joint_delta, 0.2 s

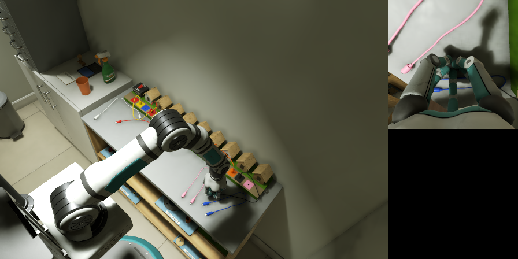R joints 18 56 96 0 28 64, 572 -167 17, 0 0 -100, 13 -99 0, 19, tips 0 -17 148, 7 -2 143, 13 14 148, -10 12 147, -16 -3 147. Torso joints 774. Base. Camera 16 -450 1203, 51 39 -77, 66 -75 6

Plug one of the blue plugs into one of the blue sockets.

R515489499498512416485t500516491i491503494m486484489r512486490l518503490 B500500500
